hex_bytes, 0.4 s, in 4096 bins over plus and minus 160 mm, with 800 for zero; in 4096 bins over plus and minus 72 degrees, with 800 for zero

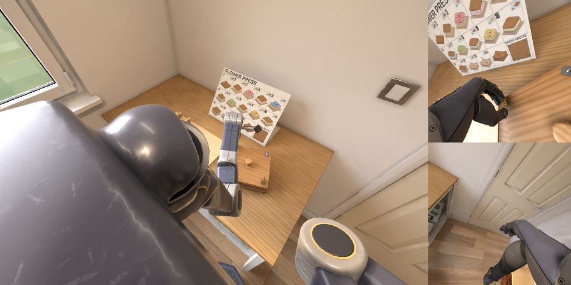R 465 453 -89, 0 100 0, 85 0 53, 96, tips 15 -12 123, 21 106 124, 4 106 125, -13 107 122, -28 104 102. L 100 699 568, -4 98 -20, -19 -20 -96, 15, tips 16 -32 125, 24 -62 126, 6 -61 125, -10 -41 66, -22 -39 60. Base. Head 58 50. Camera 1587, 0 77 64, 100 0 0

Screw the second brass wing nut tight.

80080080080080080000080080080080080080080080080080080080080080080081A7D7801802702CE3FFF7FC7F47FB8008117F8800800800800800800800800800800800800800800
